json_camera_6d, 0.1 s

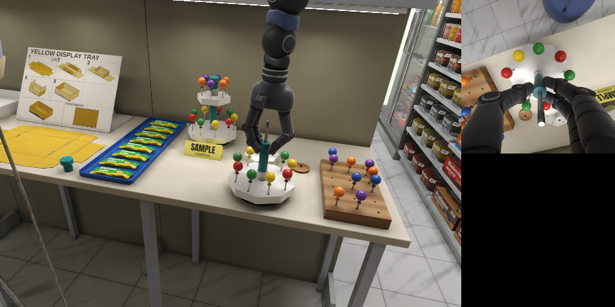R 94 -20 804, -5 88 47, -83 -30 47, 13, tips 0 -19 176, 15 17 178, -15 17 177. Base. Camera 464, 5 -88 -46
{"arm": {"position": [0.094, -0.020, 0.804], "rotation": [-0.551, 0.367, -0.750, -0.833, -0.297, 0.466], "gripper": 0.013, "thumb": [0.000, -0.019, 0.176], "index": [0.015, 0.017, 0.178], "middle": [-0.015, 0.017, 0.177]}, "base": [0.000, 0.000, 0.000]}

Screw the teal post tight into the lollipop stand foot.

{"arm": {"position": [0.094, -0.020, 0.804], "rotation": [-0.846, 0.205, -0.492, -0.530, -0.424, 0.735], "gripper": 0.000, "thumb": [0.000, -0.008, 0.171], "index": [0.015, 0.008, 0.175], "middle": [-0.015, 0.010, 0.174]}, "base": [0.000, 0.000, 0.000]}
